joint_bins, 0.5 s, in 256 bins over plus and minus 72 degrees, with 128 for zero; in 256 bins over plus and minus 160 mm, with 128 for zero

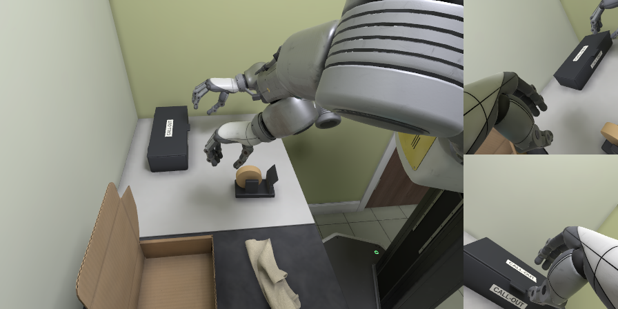R joints 30 21 -22 108 13 -55 20, 744 -128 954, 53 21 -82, 76 31 57, 38, tips 14 23 134, 25 78 135, 7 77 135, -12 79 131. L joints 116 65 -114 127 -131 55 -79, 565 169 1002, 17 -1 -98, -98 8 -18, 34, tips 15 -26 134, 25 -76 136, 6 -76 136, -11 -76 131. Torso joints 691. Base. Camera 420 674 1464, 20 -74 -65, -96 -27 1

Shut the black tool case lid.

129 129 128 129 131 125 128 94 128 128 128 128 128 128 128 128 128 128 128 128 128 128 128 128 128 128 128 83 128 128 128 128 128 128 128 128 128 128 128 128 128 128 128 128
